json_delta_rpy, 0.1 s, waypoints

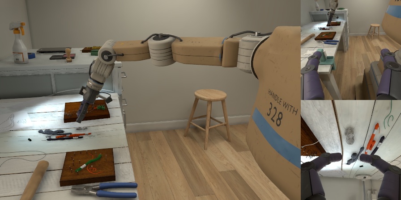R 566 -606 796, 47 -2 -88, -2 100 -3, 34, tips 0 -25 130, 0 25 131. L 285 118 891, 0 -98 -18, -100 0 1, 126, tips 0 75 146, 0 -74 147. Camera 454 402 1210, -16 -93 -32, -98 17 0

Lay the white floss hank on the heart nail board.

{"right": {"position": {"x": -3.8, "y": -3.9, "z": -42.9}, "rotation": {"roll": 1.4, "pitch": 2.0, "yaw": -2.7}, "thumb": {"thumb_x": 0.0, "thumb_y": -0.6, "thumb_z": -0.1}, "index": {"index_x": 0.0, "index_y": 0.1, "index_z": -0.1}}, "left": {"position": {"x": -0.2, "y": 0.2, "z": 0.3}}}
